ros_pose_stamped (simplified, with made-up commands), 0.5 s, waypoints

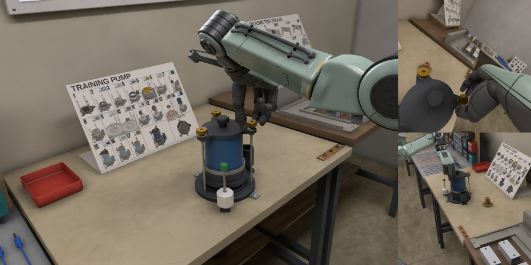R 675 -8 205, 0 0 -100, 14 -99 0, 38, tips 20 27 148, 31 84 150, 8 85 150, -13 49 79. Base. Camera 101 508 516, 78 -48 -40, -55 -83 -6
pose: {position: {x: 0.6755, y: -0.0079, z: 0.2045}, orientation: {x: 0.997, y: 0.073, z: 0.001, w: 0.000}}
gripper: {position: 0.0380}
thumb: {thumb_x: 0.0198, thumb_y: 0.0275, thumb_z: 0.1484}
index: {index_x: 0.0306, index_y: 0.0844, index_z: 0.1502}
middle: {middle_x: 0.0082, middle_y: 0.0847, middle_z: 0.1499}
ring: {ring_x: -0.0134, ring_y: 0.0486, ring_z: 0.0793}
base: {forward: 0.0000, left: 0.0000, turn_left: 0.000}

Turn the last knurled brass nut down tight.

pose: {position: {x: 0.6918, y: -0.0415, z: 0.2036}, orientation: {x: 0.997, y: 0.072, z: 0.001, w: 0.000}}
gripper: {position: 0.0365}
thumb: {thumb_x: 0.0191, thumb_y: 0.0294, thumb_z: 0.1490}
middle: {middle_x: 0.0082, middle_y: 0.0849, middle_z: 0.1500}
ring: {ring_x: -0.0139, ring_y: 0.0481, ring_z: 0.0794}
